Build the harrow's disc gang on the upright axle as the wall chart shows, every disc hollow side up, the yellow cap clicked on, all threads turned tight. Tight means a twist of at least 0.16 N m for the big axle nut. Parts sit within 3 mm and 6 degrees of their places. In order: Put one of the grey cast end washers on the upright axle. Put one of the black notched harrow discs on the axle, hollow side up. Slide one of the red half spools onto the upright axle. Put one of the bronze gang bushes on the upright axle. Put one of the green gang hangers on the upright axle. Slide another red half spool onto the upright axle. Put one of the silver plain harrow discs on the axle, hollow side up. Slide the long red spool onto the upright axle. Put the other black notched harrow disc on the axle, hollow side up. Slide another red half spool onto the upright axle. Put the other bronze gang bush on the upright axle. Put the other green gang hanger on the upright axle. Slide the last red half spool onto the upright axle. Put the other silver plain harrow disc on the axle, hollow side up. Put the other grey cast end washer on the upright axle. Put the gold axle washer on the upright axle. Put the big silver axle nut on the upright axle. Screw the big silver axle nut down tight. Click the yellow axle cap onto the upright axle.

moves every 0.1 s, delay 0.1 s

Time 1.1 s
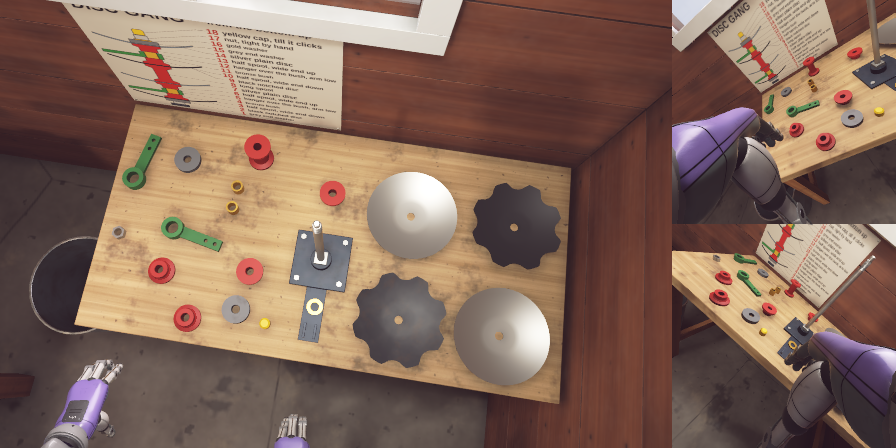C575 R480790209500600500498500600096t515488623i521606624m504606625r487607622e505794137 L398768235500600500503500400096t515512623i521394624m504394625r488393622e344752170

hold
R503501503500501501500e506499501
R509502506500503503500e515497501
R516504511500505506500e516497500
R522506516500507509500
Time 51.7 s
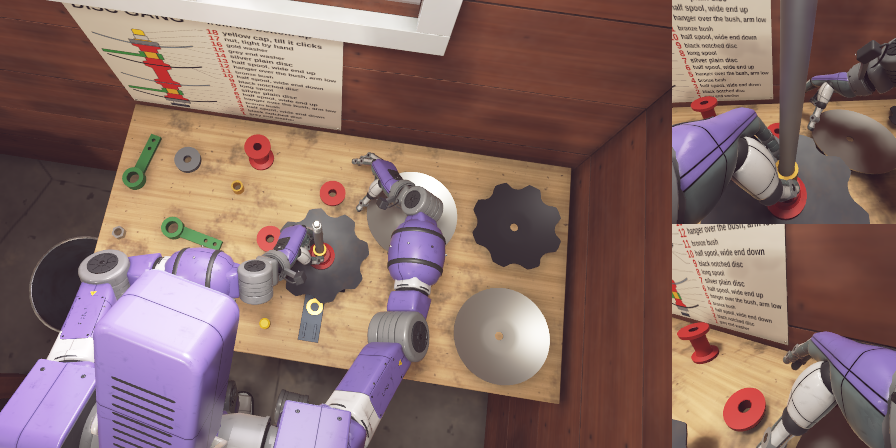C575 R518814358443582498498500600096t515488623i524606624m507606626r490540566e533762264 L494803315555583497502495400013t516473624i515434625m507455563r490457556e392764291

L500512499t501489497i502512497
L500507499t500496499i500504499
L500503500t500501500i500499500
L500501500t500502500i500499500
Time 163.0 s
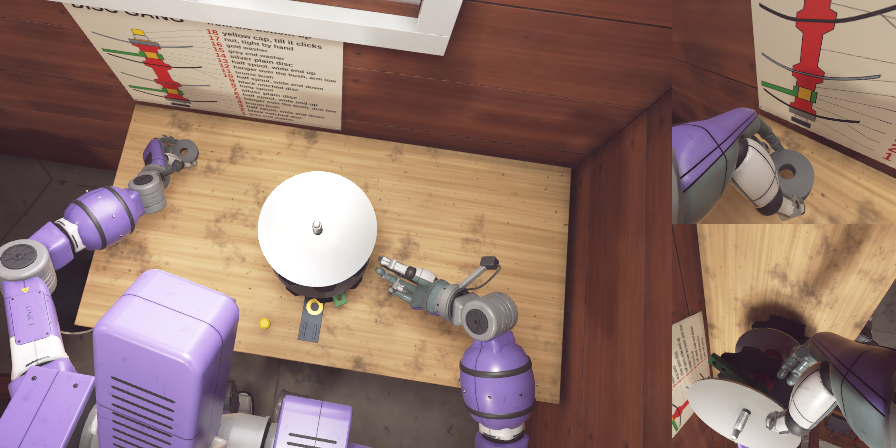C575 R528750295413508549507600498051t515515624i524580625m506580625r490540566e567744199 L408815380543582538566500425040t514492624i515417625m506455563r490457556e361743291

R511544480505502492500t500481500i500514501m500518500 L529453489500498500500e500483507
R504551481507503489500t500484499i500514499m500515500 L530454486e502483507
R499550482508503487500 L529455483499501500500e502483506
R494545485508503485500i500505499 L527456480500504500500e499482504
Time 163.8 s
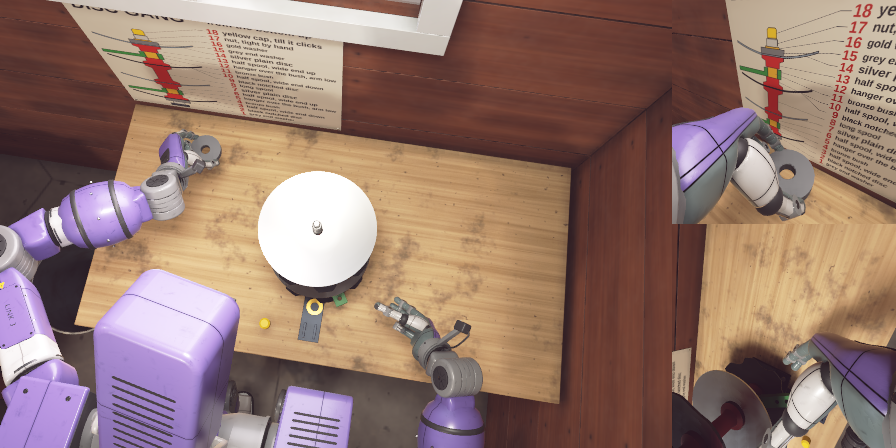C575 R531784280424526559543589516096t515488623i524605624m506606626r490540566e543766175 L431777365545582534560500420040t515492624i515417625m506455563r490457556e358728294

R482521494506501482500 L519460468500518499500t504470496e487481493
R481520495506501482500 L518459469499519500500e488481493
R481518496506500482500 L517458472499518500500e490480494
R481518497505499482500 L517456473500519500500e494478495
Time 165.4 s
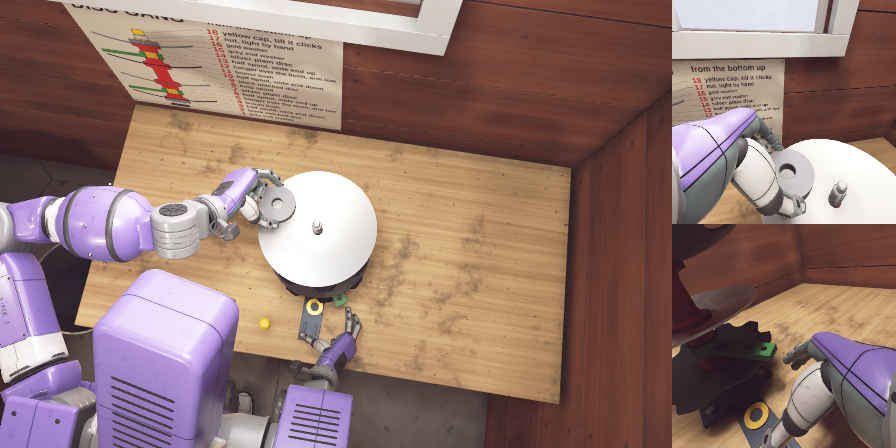C575 R498819274469573561591503542096t515488623i524606624m506606626r490540566e495774159 L478737322557582494490500401040t515492624i515417625m506455563r490457556e373707302

L532502486500503499500e531500508
L525501490500502499500e523499505
L517500493500502500500e516499503
R500500500 L508500496e509498501
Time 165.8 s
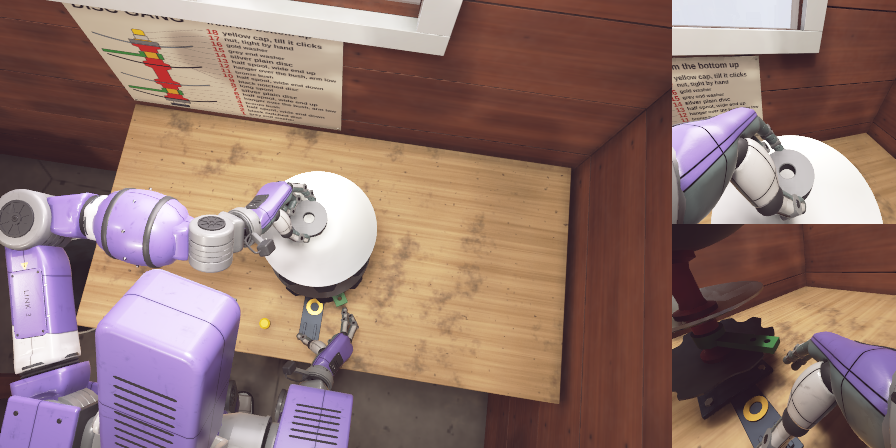C575 R497820273470574560590501544096t515488623i524606624m506606626r490540566e494774159 L491738316557582491485500401040t515492624i515417625m506455563r490457556e386706305

hold
hold
hold
L500499500
hold
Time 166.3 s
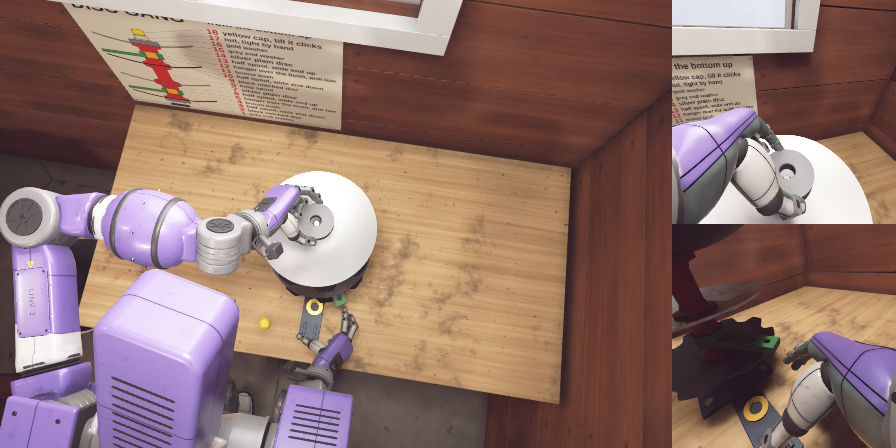C575 R497821274470574560590501544096t515488623i524606624m506606626r490540566e494774159 L494738315556582491484500401040t515492624i515417625m506455563r490457556e388706306

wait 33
L500506500
L500513500
L500516500
L500516500
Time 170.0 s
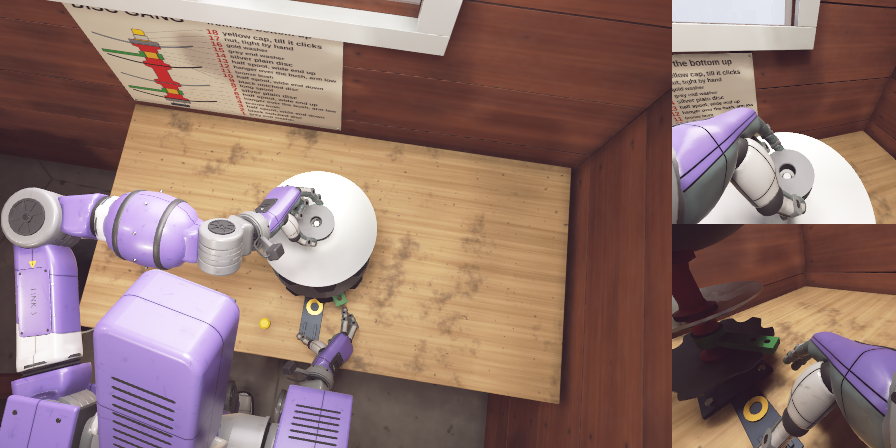C575 R497821273470574560590501544096t515488623i524606624m506606626r490540566e494774159 L494741315556582491484500401040t515492624i515417625m506455563r490457556e388708306

L499518499
L499518499
L500514500
L500511500t501478498i502522497e500504500
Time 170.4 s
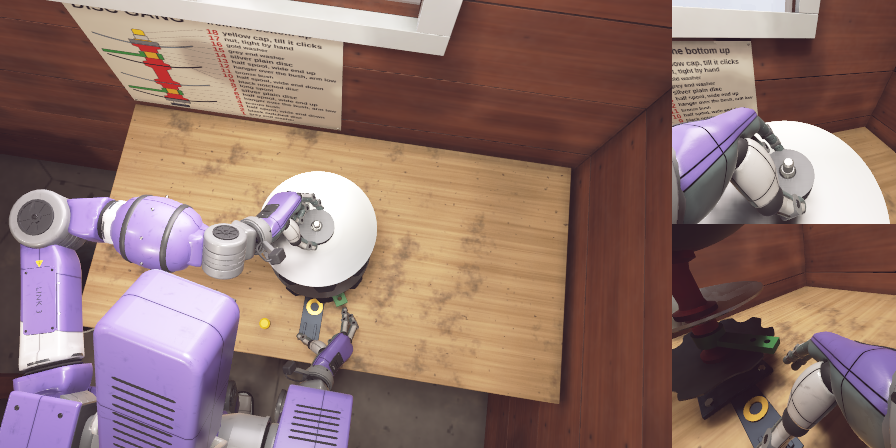C575 R497821274470574560590501544096t515488623i524606624m506606626r490540566e494774159 L494749315556582491484500401040t515492624i515417625m506455563r490457556e388713306

L500507499t500493500i500507500
Lt500501500i500499500
Lt500501500i500499500
L500501500t500502500i501499500
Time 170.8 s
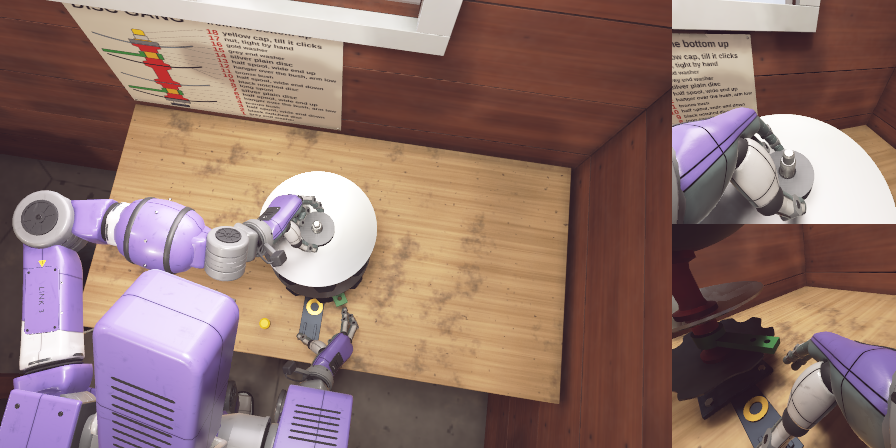C575 R497821274470574560590501544096t515488623i524606624m506606626r490540566e494774159 L494752315556582491484500401042t515492624i514416625m506455563r490457556e388715306

Lt500502500i500499500
Lt500505500i500495500m500500502r500501502
Lt499511500i500488500m500501505r500501505
Lt499512499i501487499m500502507r500501505
Lt498511499i500488499m500501507r500501505
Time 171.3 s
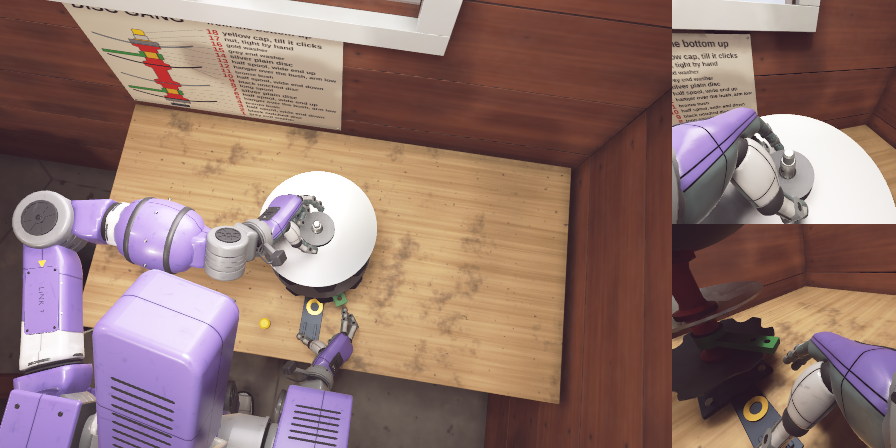C575 R497821273470574560590501544096t515488623i524606624m506606626r490540566e494774159 L494752315556582491484500401049t516497625i515411626m506456565r490457558e388715306

Li500493499m500500506r500501505
Lr500501504
Lt498498500i500502500r500501504
Lt499486502i500515503m500500499r500501500
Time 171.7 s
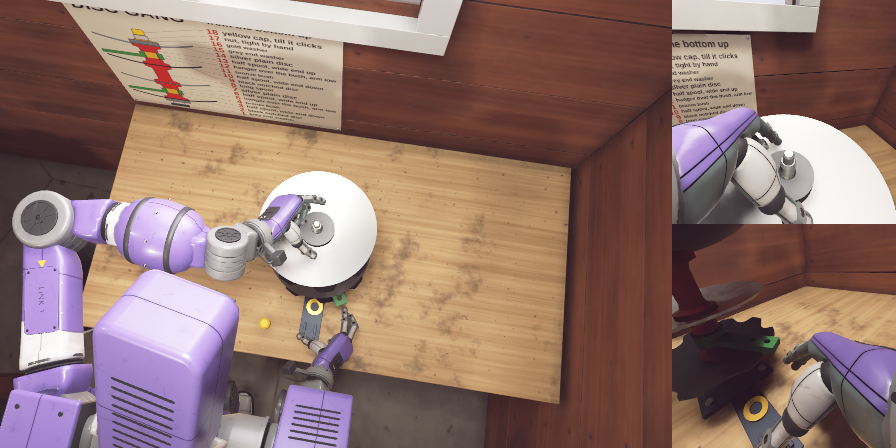C575 R497821273470574560590501544096t515488623i524606624m506606626r490540566e494774159 L494752315556582491484500401063t517506624i516399625m506457573r490459564e388715306

Lt499475502i500526503m500500497r500500497
Lt499470501i500529501r500500497
Lt499479499m500500497r500500497
Lt499490499i500508499m500500497r500500497
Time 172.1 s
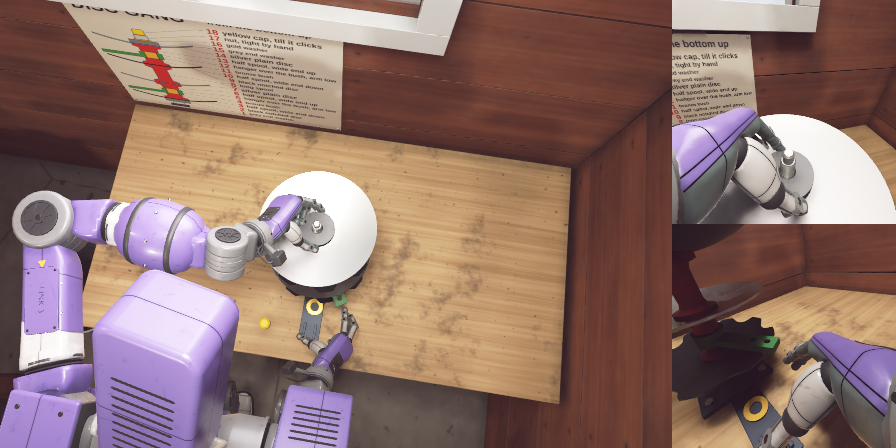C575 R497821273470574560590501544096t515488623i524606624m506606626r490540566e494774159 L494752315556582491484500401040t517492626i516416628m506457571r490459563e388715306

Lt499496500i500501500m500500497
Lt499499500i500499500m500500497r500500497
Lt498501500i500498500m500500497r500499497
Li500499499m500500497
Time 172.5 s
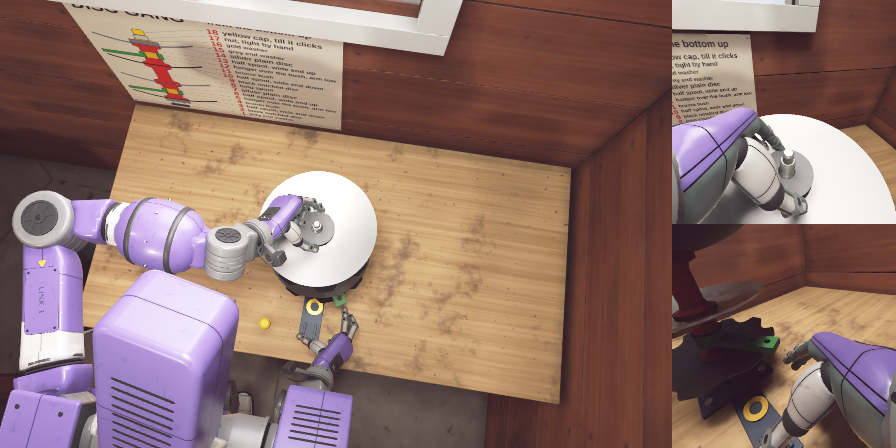C575 R497820273470574560590501544096t515488623i524606624m506606626r490540566e494774159 L494752315556582491484500401041t517492626i515415627m506457568r490459560e388715306

Lt498502499i500498499
Li500497499m500499499r500499500
Lt499501499i500498499m500499501r500500501
Lm500500502r500500502
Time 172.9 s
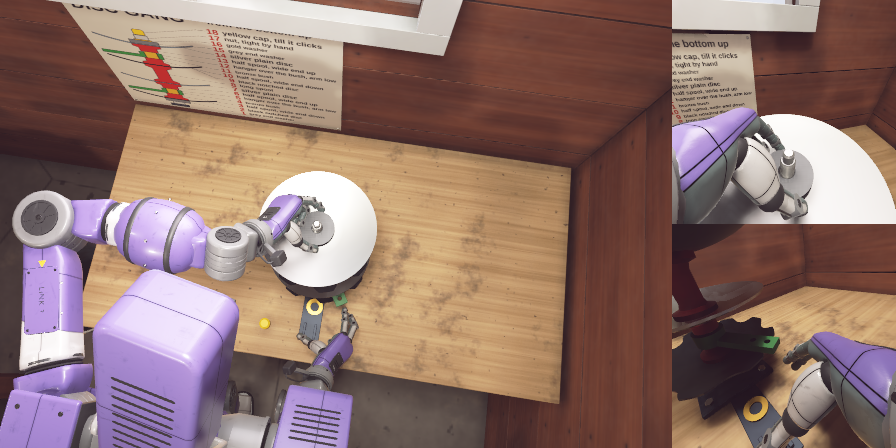C575 R497821273470574560590501544096t515488623i524606624m506606626r490540566e494774159 L494752315556582491484500401044t516493625i516413626m506456565r490458557e388715306

Lt499502499i500498499m500500503r500501503
Lt498508500i499493500m500501504r500501504
Lm500500505r500501504
Lr500501503
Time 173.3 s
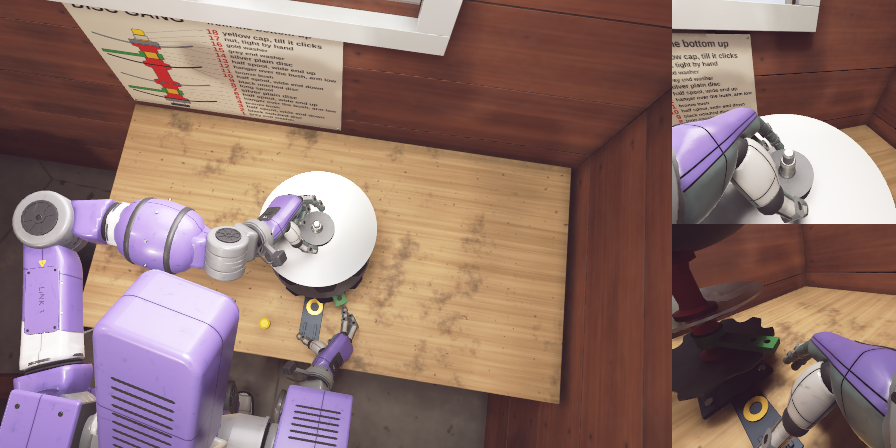C575 R497820273470574560590501544096t515488623i524606624m506606626r490540566e494774159 L494752315556582491484500401048t517496625i516409626m506456569r490459561e388715306

Lm500500503r500500503
Lr500500502
Lt499501500
Lt499500500i500501500r500500499
Lt499499500m500500499
Li500502500m500500498r500500498
Lm500500497r500500498
Lt498499500i499501500
Lt498500500i499499500
hold
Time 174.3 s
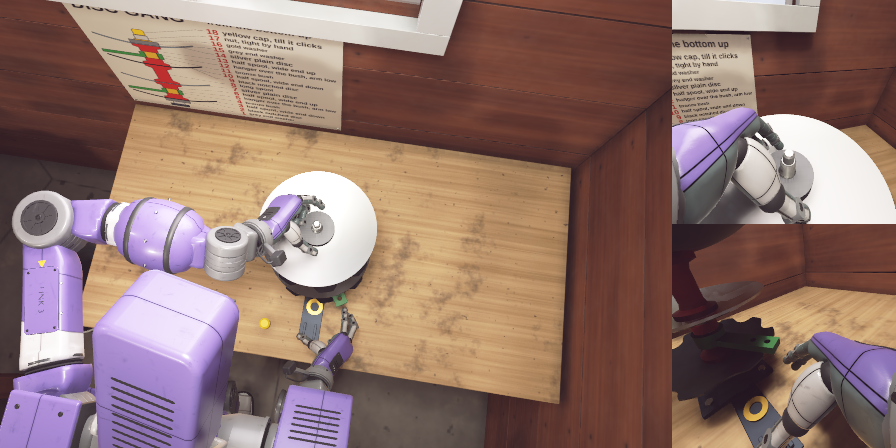C575 R497820273470574560590501544096t515488623i524606624m506606626r490540566e494774159 L494752315556582491484500401052t517499625i515408626m506457569r490459562e388715306

Lm500500501
Lt498501500i500498500r500500501
hold
Li500499500m500500501
Lt498499500i499501500
Lt498494500i499506500m500500499r500500498
Lt499491500i500509500m500500497r500500497
hold
L500501500t498498500i500501500m500500497r500500497
Lt498497499i500502499m500500497r500499497
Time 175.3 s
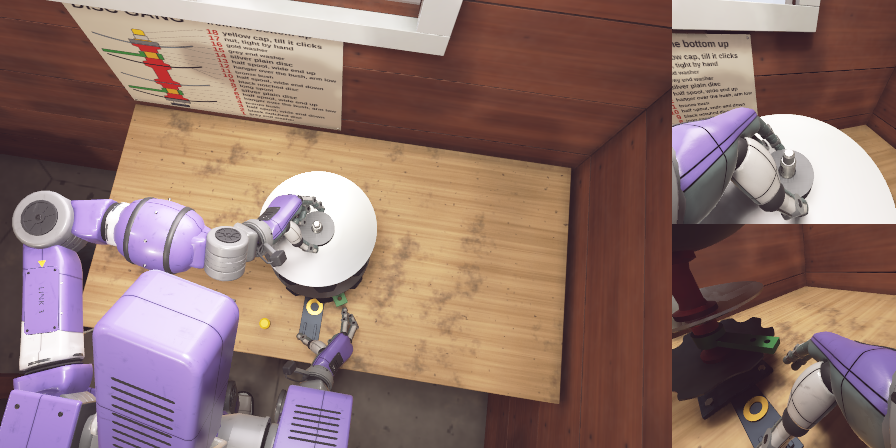C575 R497820273470574560590501544096t515488623i524606624m506606626r490540566e494774159 L494752315556582491484500401042t517493625i516414626m506457568r490459560e388715306

Lt498501499i499499499m500499499r500499500
Ri499500500m500494500 Lm500500502r500500503
Ri496500500m498470495 Lm500500505r500501505
Ri493500500m499446475 Li500499500m500500505r500501504
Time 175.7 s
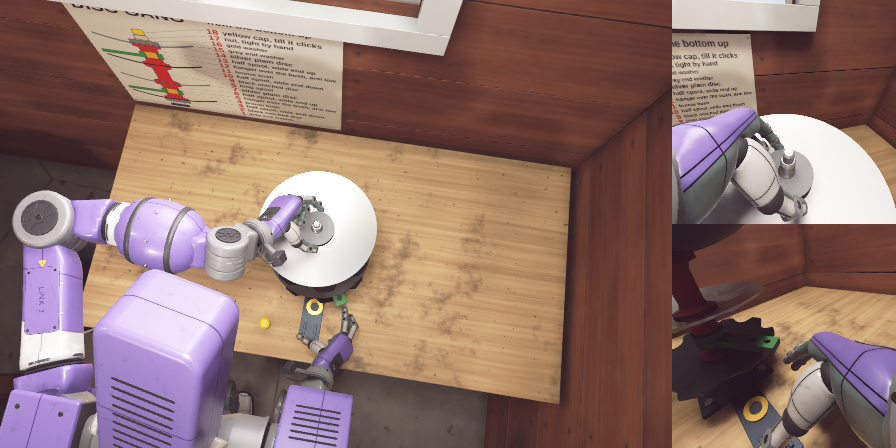C575 R497820273470574560590501544096t515488623i523606624m506597625r490540566e494774159 L494752315556582491484500401043t516493625i515413625m506456569r490459561e388715306

Ri493500500m500447458 Lt499505500i500494500m500500504r500500503
Rm500468456 Lt499508500i500492500r500500502
Rm500489476
Ri499500500m501497492
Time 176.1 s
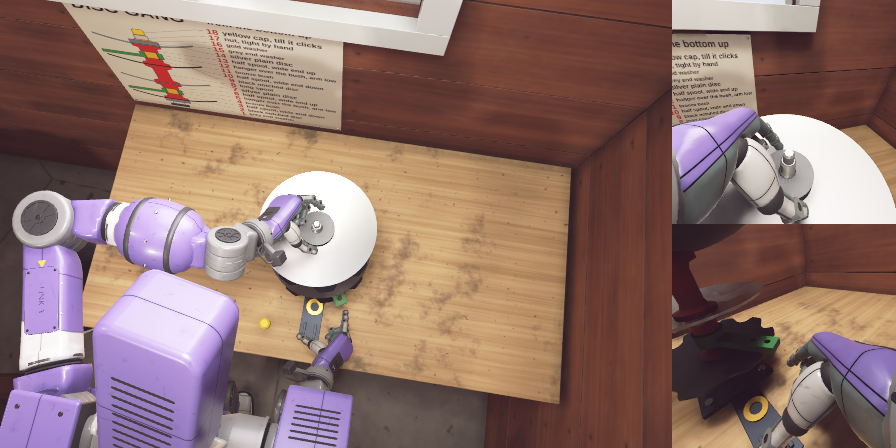C575 R497820273470574560590501544073t515488623i516606624m505544582r490540566e494774159 L494752315556582491484500401050t516498625i515408626m506456572r490459564e388715306

Rm501500495
Rt500503501i499492502 L499500500
R499502503t500508502i499488502e503503502 L494495501
R498505505t500511501i500489501e506505505 L487489502t499490500i500509500
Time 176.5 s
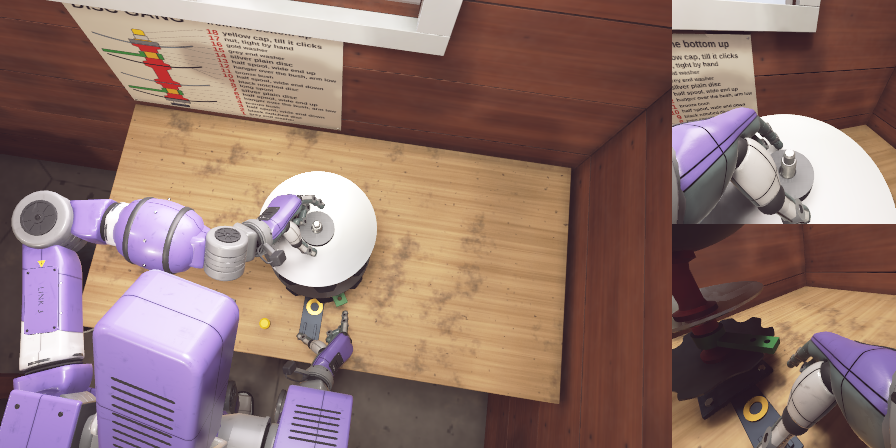C575 R497821274470574560590501544069t515489623i515601625m506544575r490540566e494774159 L493752315556582491484500401054t516500625i515406625m506457572r490460564e388714306

R497506506t500512501i500489496e506506506 L478481504t499485500i500514500m500500499r500500499
R497506505t500510498i500490490e506505506 L470477505t500486500m500500497r500500497
R497505505t500509493i501488484e506506506 L460480509500501500500t500502500i500499500m500500502r500500502
R497505506t500511486i500494489e506506506 L454487512500502501500t500502500i500501500
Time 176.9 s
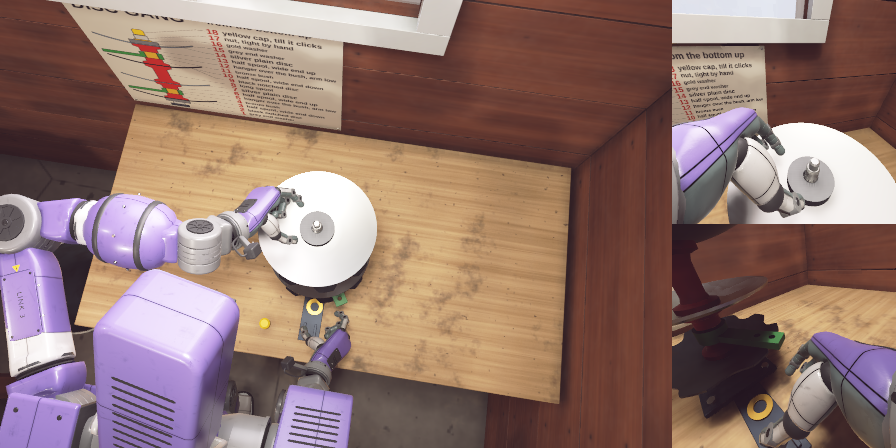C575 R496823276470574560590500544046t515503624i515585619m507544574r490540566e497776162 L482744317556582491484500401034t515487625i515419625m506456571r490459563e378710304

R497506506t500510484i500496492e506505507 L451499515500504502500t500499500i500504500
R497506506t501507495i500497498e506505507 L452507518500506502500t500496500i500504500
R498506506t500503502i501494496m500500497r500500498e506505507 L452513520500507502500i500504500
R497506506t500501497i500500498m499500500r500500501e506505507 L452515521501507503500t500497500
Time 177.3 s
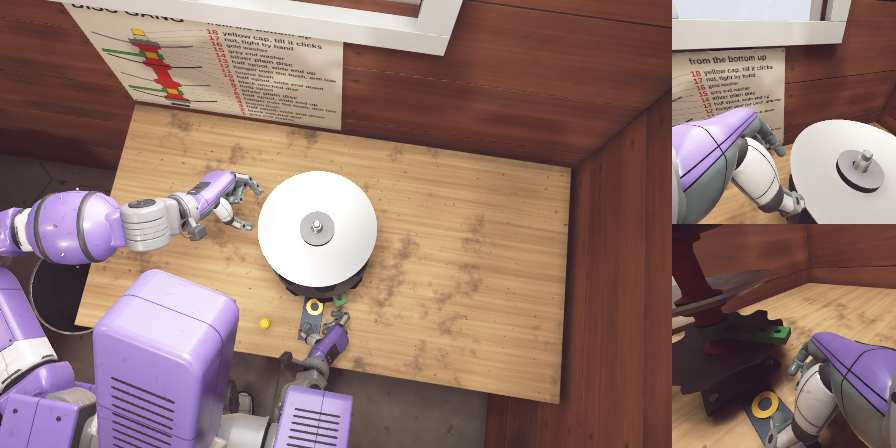C575 R494826279470574560590501544031t516515612i516577609m507544574r490540565e500779166 L458745325553584487476500403034t515488625i515421626m506457574r490460566e353712291

R497506506t499501497i500499500r500501500e506505508 L454514521501507503500
R497507507t500500496i500503501m500500502r500500501e506506509 L453514520501508503500t500497500
R496507507t500500498i500501500e505506509 L453514520501508502500t500497499i500505499m500500499r500500499
R496508508501500500500e503507510 L453515520501507502500t500499500i500501500m499500500r500501500
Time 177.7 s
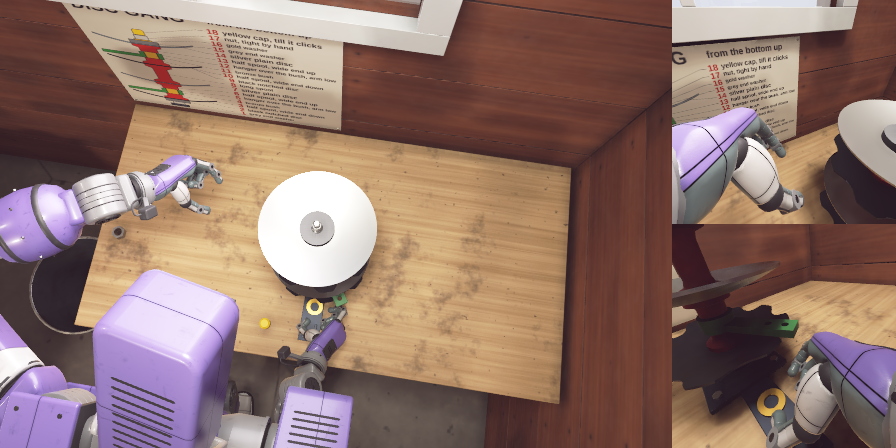C575 R493828282470574560590501544030t516516609i516578608m506544574r490541566e502781169 L440750332549586483467500406031t515485625i515422625m506457574r490460566e343714283

R495510510e501507511 L453515521501507503500i500499500m500500501
R495510510e503507513 L455514519501507503500m500500501
R496510510e505507513 L454515519501507503500
R496509508t500502499i500497500e505506512 L454518517501507502500r500499500
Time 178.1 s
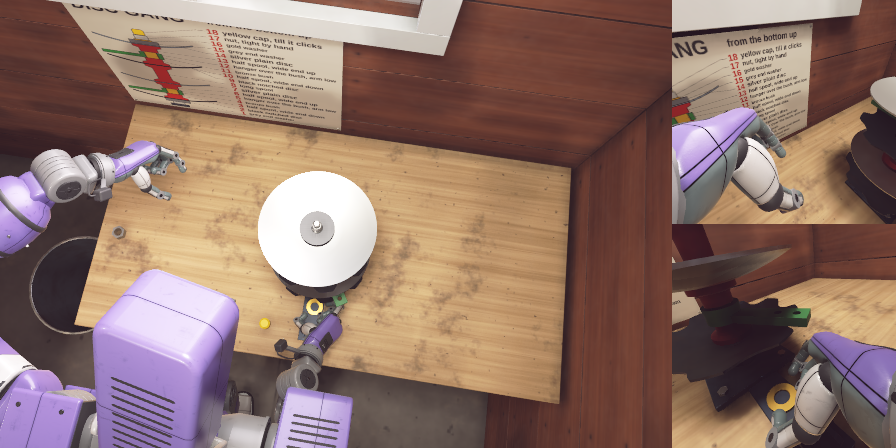C575 R491832286470574561590500544030t516516607i516578607m506544574r490540566e503784174 L420757341544587479457500410030t515485625i515422625m506457575r490460566e337717275

R497506505t501504499i501495500 L454521515501506502500
R499503502 L454525513501506502500
Rt501505499i501495500 L456528510502506502500
Rt500504500i500495500 L457531508502505502500
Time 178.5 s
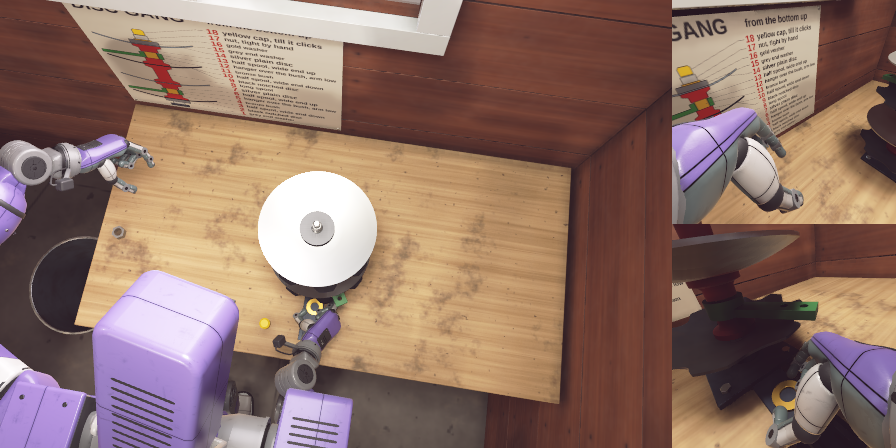C575 R490834287471574561590500544025t516519606i517574607m506544574r490540565e504785177 L399767347540589476449500414030t515485625i515422625m506457575r490460566e334720272

Rt500503500i500495500 L461533504501504502500
Ri500495500 L463537501500503502500
Rt499499499i500498499m500500499 L465538498501502501500
Rt500502499i501497499m500500497r500501498 L466541496501502501500
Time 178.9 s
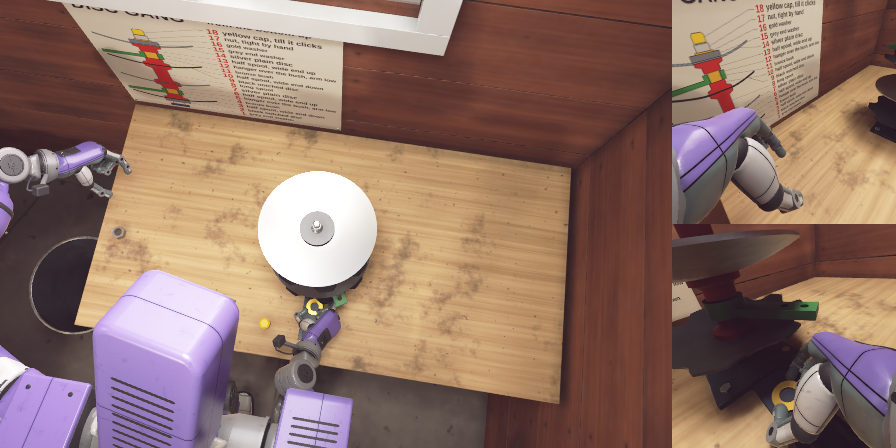C575 R490834288471574561590500544021t517521607i517570608m506544574r490540565e504786177 L380784348537590476444500417030t515485625i515422625m506457575r490459566e334726270

Rr500500497 L467542495500502501500e503511502
Rt501505499i501495499m500500497 L469542494500502501500
Rt500504499m500500497r500500497 L468542494501502501500
Rm500500497r500500497 L469541494
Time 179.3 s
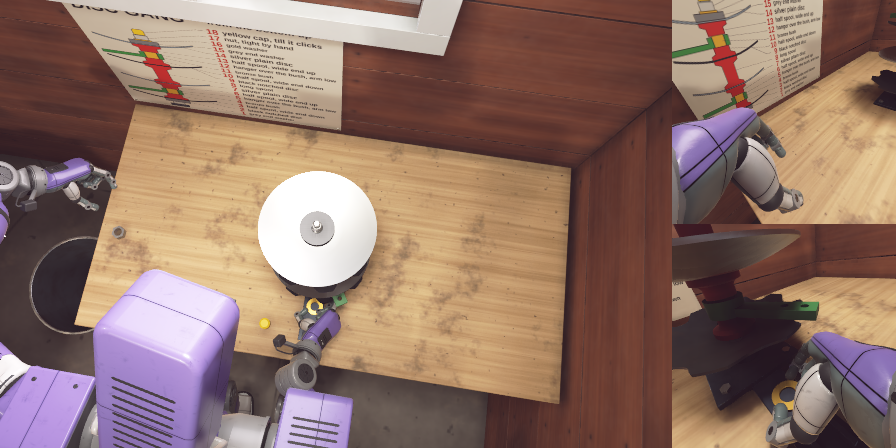C575 R490834288471574560590500544021t517522607i517570608m506544570r490540563e504786177 L365803345535590475441500419030t515485625i515422625m506457575r490459566e336733271

Rm500500497 L472536495500501501500
Rm500500497r500500497 L476532496500502501500
L482525497
Rm500500497r500501498 L488517497e511516504
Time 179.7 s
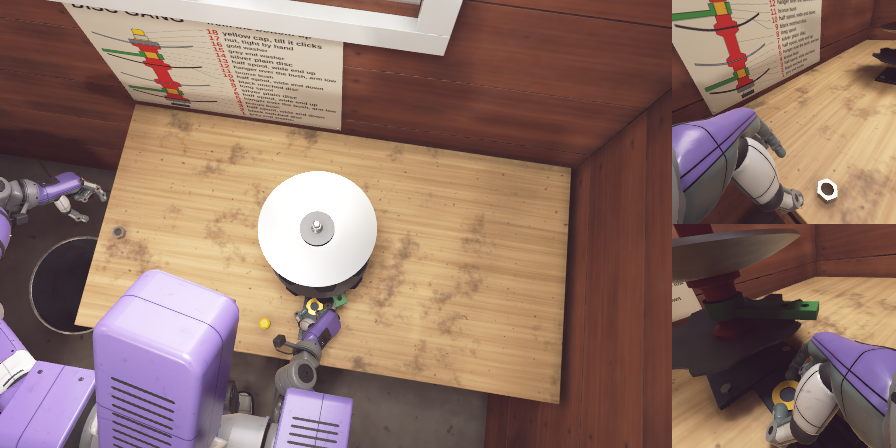C575 R490834288471574561590500544021t517522607i517570608m506544567r490540560e504786177 L356815343534590475440500420030t515485625i515422625m506457575r490459566e341740275

L494509498500500501500
hold
Rr500501499
L499500500
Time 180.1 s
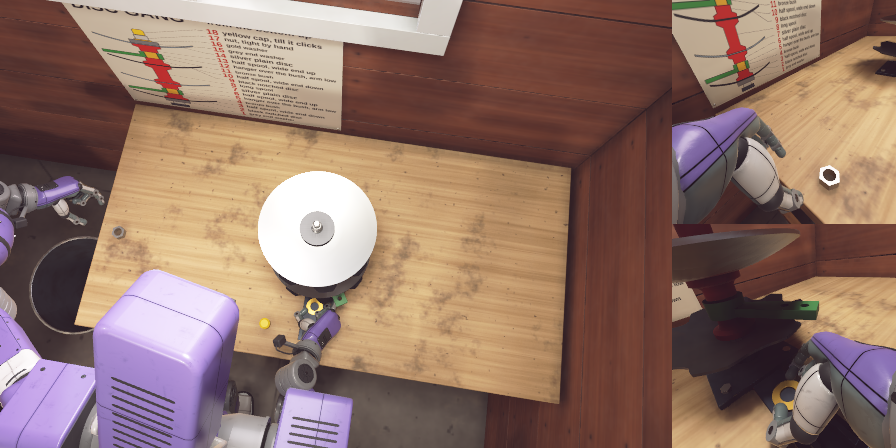C575 R490834288470574561590500544020t517522607i517570608m506544565r490541558e504786177 L354818343534591475440500420030t515485625i515422625m506457575r490459566e343744276

hold
hold
R499499498
R499496496
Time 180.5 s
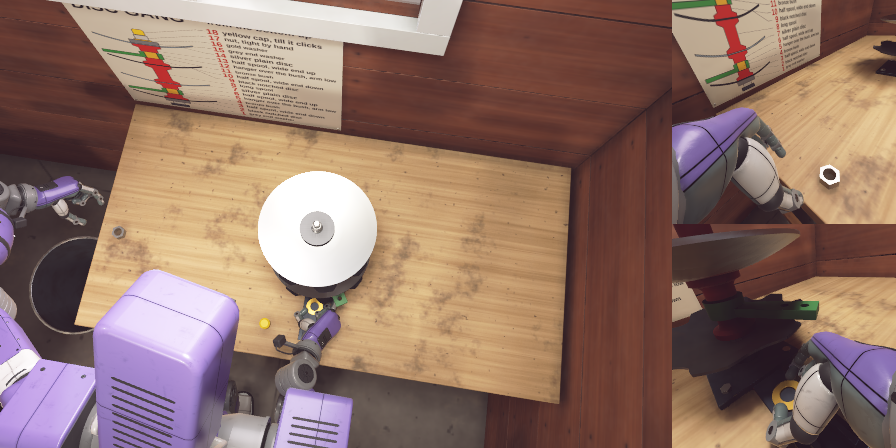C575 R490834288470574561590500544020t517522607i517570608m506544565r490542557e504786177 L353818342534591475440500420030t515485625i515422625m506457575r490459566e343744276

R499493495
R499492494i500498500m500500501r500500501
R499491493t500501500m500500502r500500502
R500490490t500500501i500499501m500500509r500498509
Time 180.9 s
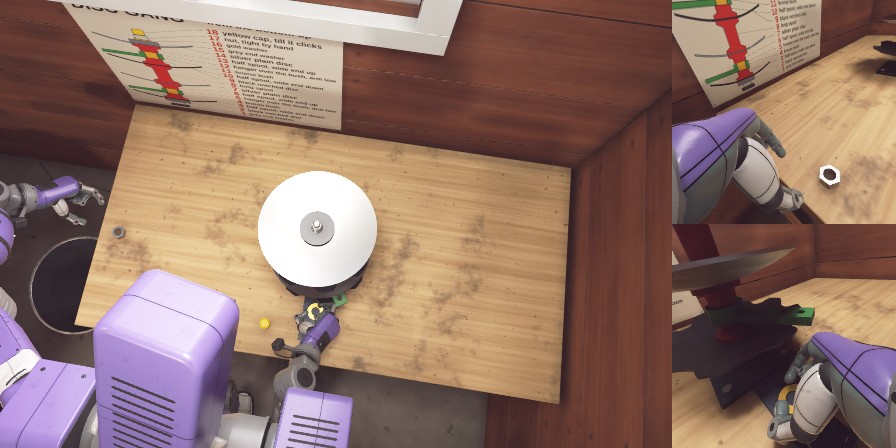C575 R490831285470574561590500544014t517525606i518565607m506544565r490542558e504785175 L353818343534591475440500420030t515485625i515422625m506457575r490459566e343744276

R506487486500499500500t501504501i500496501r500498508
R513486483m500500507
R512491489500499500500t501505500i501495500
Rt500504500i501495500
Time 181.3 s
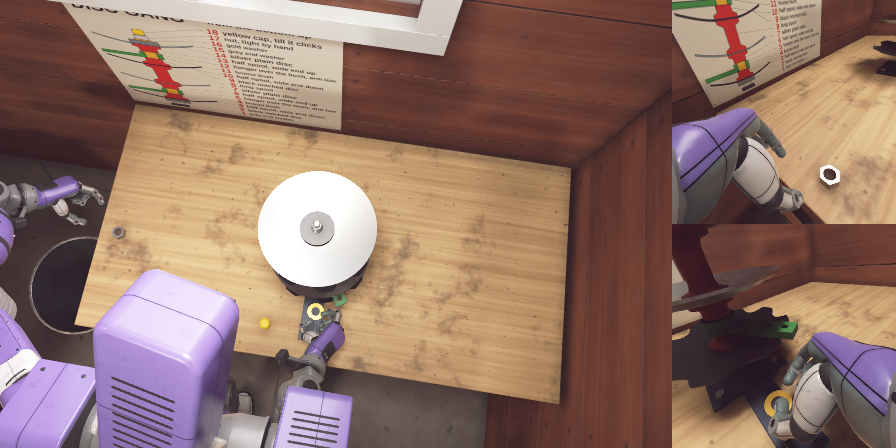C575 R493826279469574560589500545008t518529607i518561608m506544574r490540566e509779168 L353818342534591475440500420030t515485625i515422625m506457575r490459566e343744276

Rt500504500i501495500
R500500500i500495500
Rt500503500i500495500
Rt500503500i500495500
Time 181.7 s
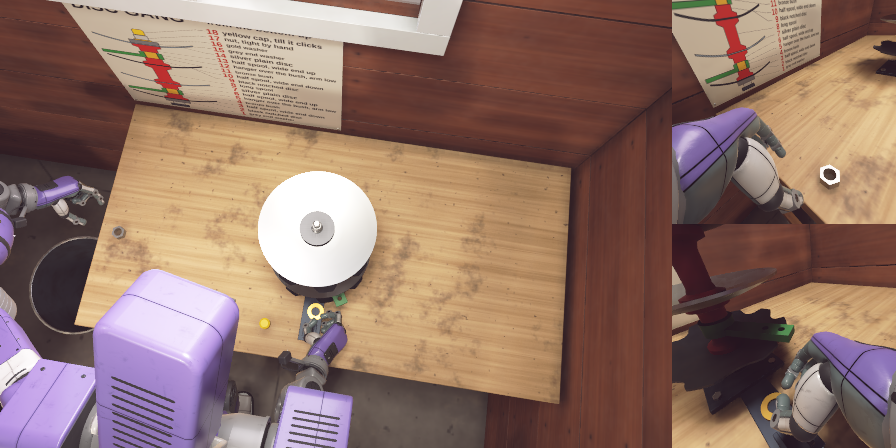C575 R494826279469574560589500545002t518533607i519556608m506544574r490540566e509779168 L353818343534591475440500420030t515485625i515422625m506457575r490459566e343744276

Rt500504500
Rt500499500i499507500
Rt500493500i499513499
Rt499487500i498518499
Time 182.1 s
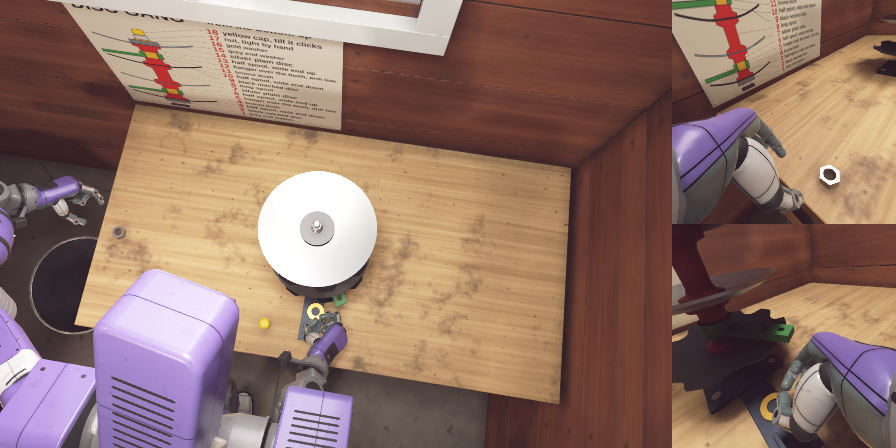C575 R494826279469574560589500545003t518534607i518559608m506544575r490540566e509779168 L353818343534591475440500420030t515485625i515422625m506457575r490459566e343744276

Rt499484500i498518500
Rt498485504i497518506
Rt497487507i498512507
Rt498492506i499508506
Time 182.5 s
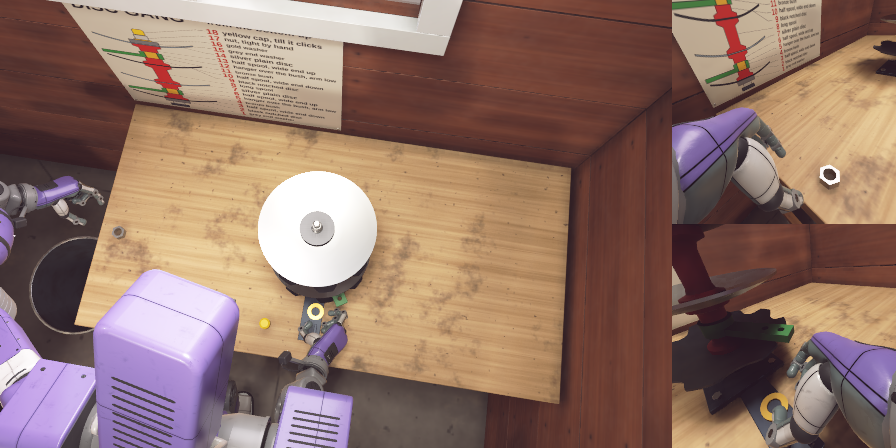C575 R494826279469574560589500545029t516517609i516578611m506544575r490540566e509779168 L353818343534591475440500420030t515485625i515422625m506457575r490459566e343744276

Rt498495503
Rt499498501
Rt500499501
hold
Rt501500500
hold
R500499499
R502494496
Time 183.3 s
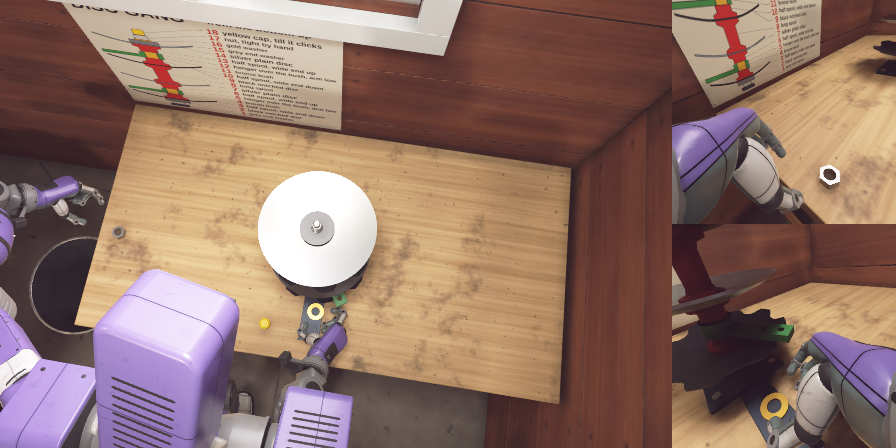C575 R494826279469574560589500545038t515511614i515583615m506544575r490540566e509779168 L353818343534591475440500420030t515485625i515422625m506457575r490459566e343744276

R504490492
R503493494e514494497
R501497498e521498505
R501499499t500502497i500498497e520499507
